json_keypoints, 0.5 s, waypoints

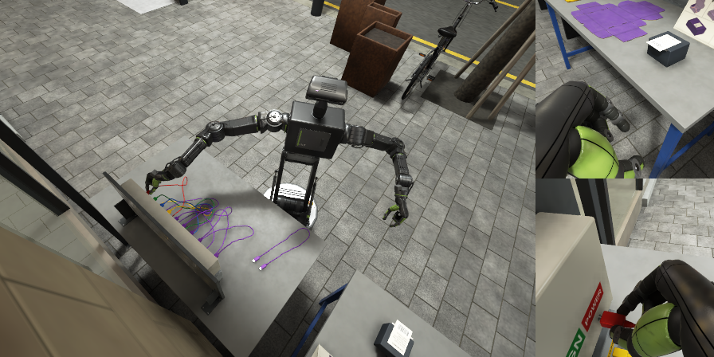R 487 -768 208, 55 -30 -78, -53 -85 -4, 2, tips 14 35 124, 16 59 125, 7 45 62, -10 43 55, -22 42 50. L 394 460 181, 40 -44 -80, -74 -67 0, 18, tips 15 -24 124, 15 -70 125, 7 -43 74, -10 -41 66, -21 -39 59. Base. Camera 1045 -154 1310, -57 -3 -82, -17 98 8
{"right": {"points": [421.1, -731.9, 301.5, 493.0, -758.9, 208.7, 481.3, -777.7, 207.7], "thumb": [14.3, 35.0, 124.2], "index": [15.6, 59.3, 125.4], "middle": [6.6, 45.2, 62.5], "ring": [-10.0, 43.2, 55.3], "little": [-21.7, 41.7, 50.4]}, "left": {"points": [346.0, 512.5, 277.0, 380.5, 447.2, 180.5, 408.4, 472.6, 180.7], "thumb": [15.2, -23.9, 124.3], "index": [15.2, -70.0, 125.4], "middle": [6.5, -43.5, 73.9], "ring": [-9.7, -40.7, 66.2], "little": [-21.0, -39.1, 59.4]}, "base": [0.0, 0.0, 0.000]}

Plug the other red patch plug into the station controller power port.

{"right": {"points": [428.6, -732.8, 296.6, 502.9, -759.3, 205.7, 492.5, -776.3, 204.3], "thumb": [21.0, 64.6, 111.3], "index": [22.0, 29.4, 110.6], "middle": [6.6, 45.3, 62.5], "ring": [-10.1, 43.5, 55.1], "little": [-21.0, 40.9, 51.1]}, "left": {"points": [346.6, 511.6, 276.8, 381.6, 446.7, 180.3, 409.3, 472.1, 180.6], "thumb": [15.4, -23.9, 124.2], "index": [15.1, -70.1, 125.3], "middle": [6.5, -43.5, 74.0], "ring": [-9.7, -40.7, 66.3], "little": [-21.6, -39.1, 59.5]}, "base": [0.1, -0.1, 0.000]}
